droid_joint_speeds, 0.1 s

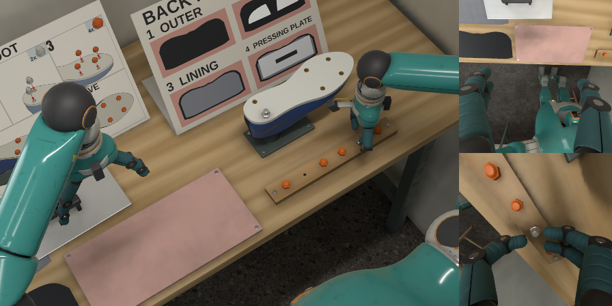R joints 90 92 -69 113 94 -79 72, 461 -346 41, 0 0 -100, 88 -48 0, 21, tips 0 -20 130, 12 18 131, -12 19 131. L joints 137 74 -69 93 -61 116 -32, 455 224 357, 0 0 -100, 0 -100 0, 126, tips 0 75 145, 12 -74 147, -12 -74 147. Torso joints 393. Base. Camera -151 303 1386, 46 -24 -85, -52 -86 -4

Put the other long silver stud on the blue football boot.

[-0.10, -0.06, -0.04, -0.03, -0.09, 0.11, 0.01, 0.83, 0.000, 0.000, 0.000, 0.000, 0.000, 0.000, 0.000, 0.000, 0.000, 0.00, 0.00, 0.00, 0.00, 0.00, 0.00, 0.00, 0.00, 0.000, 0.000, 0.000, 0.000, 0.000, 0.000, 0.000, 0.000, 0.000, 0.000, 0.000, 0.000, 0.00]
